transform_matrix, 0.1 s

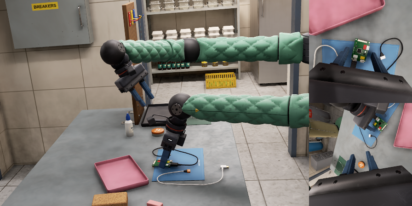R 779 -568 209, -36 33 -87, 91 -11 -41, 33. L 827 -453 22, 18 -30 -94, -86 -51 0, 66. Camera 1669 406 618, -66 -69 -31, -70 71 -8
right matrix: 0.230 0.906 -0.355 0.779 0.938 -0.109 0.329 -0.568 0.259 -0.409 -0.875 0.209; gripper: 0.033
left matrix: 0.483 -0.857 0.178 0.827 -0.804 -0.515 -0.298 -0.453 0.347 0.001 -0.938 0.022; gripper: 0.066

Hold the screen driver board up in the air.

left matrix: 0.482 -0.857 0.182 0.827 -0.802 -0.515 -0.303 -0.453 0.353 0.000 -0.936 0.019
